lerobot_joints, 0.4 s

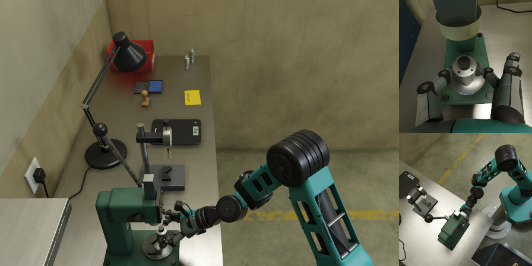R joints 9 35 127 -48 -20 36, 536 139 105, 61 61 -50, 71 -71 0, 28, tips 0 -23 122, 19 70 121, 0 20 123, -19 70 121. Camera 58 476 978, 53 -54 -65, -71 -70 0
{"j1.pos": 8.6, "j2.pos": 35.2, "j3.pos": 127.1, "j4.pos": -47.7, "j5.pos": -19.6, "j6.pos": 35.6, "grip.pos": 26, "thumb_x.pos": 0.0, "thumb_y.pos": -22.6, "thumb_z.pos": 121.6, "index_x.pos": 19.3, "index_y.pos": 69.8, "index_z.pos": 120.7, "middle_x.pos": 0.0, "middle_y.pos": 19.9, "middle_z.pos": 122.9, "ring_x.pos": -19.3, "ring_y.pos": 69.8, "ring_z.pos": 120.7}

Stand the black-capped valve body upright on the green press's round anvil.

{"j1.pos": 6.5, "j2.pos": 36.5, "j3.pos": 125.0, "j4.pos": -46.3, "j5.pos": -20.5, "j6.pos": 37.7, "grip.pos": 13, "thumb_x.pos": 0.0, "thumb_y.pos": -5.7, "thumb_z.pos": 116.0, "index_x.pos": 19.3, "index_y.pos": 73.9, "index_z.pos": 117.8, "middle_x.pos": 0.0, "middle_y.pos": -5.1, "middle_z.pos": 111.9, "ring_x.pos": -19.3, "ring_y.pos": 73.9, "ring_z.pos": 117.8}
